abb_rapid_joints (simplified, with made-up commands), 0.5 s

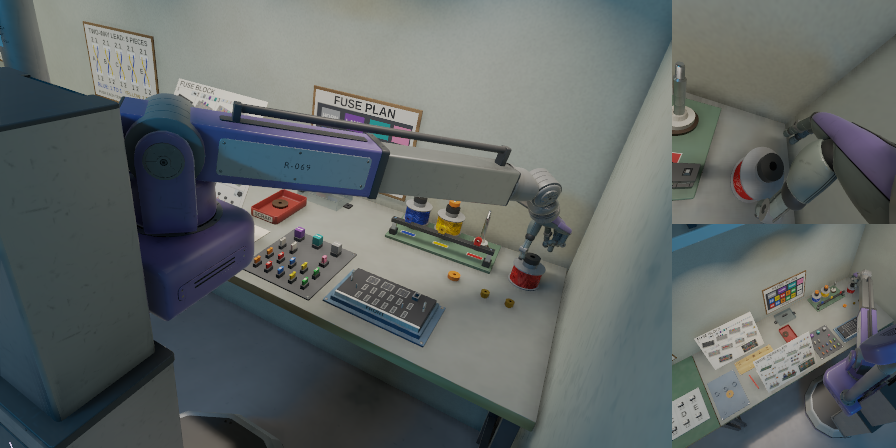R joints 44 82 280 13 -47 -22, 696 -563 101, 0 0 -100, 88 -47 0, 91, tips 15 -7 122, 23 101 120, 6 98 123, -9 31 79, -18 33 70. Torso joints 689. Base. Camera -396 -541 656, 77 40 -49, 50 -86 10
MoveAbsJ [44.0,82.0,279.7,12.8,-46.8,-21.7], v10, fine, tool0;
g_MoveTo 91.4;
Set_thumb [15.0,-6.8,122.0];
Set_index [23.2,101.0,119.8];
Set_middle [6.3,98.3,123.1];
Set_ring [-9.1,31.4,78.6];
Set_little [-18.2,32.7,69.8];
Set_torso [688.5];
Set_base [0.0,0.0,0.0];

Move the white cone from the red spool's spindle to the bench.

g_MoveTo 65.8;
Set_thumb [15.0,-9.8,122.0];
Set_index [16.2,103.0,118.8];
Set_middle [5.4,38.2,92.7];
Set_ring [-9.2,31.3,78.3];
Set_little [-17.9,32.7,70.0];
Set_base [-0.1,0.1,0.0];
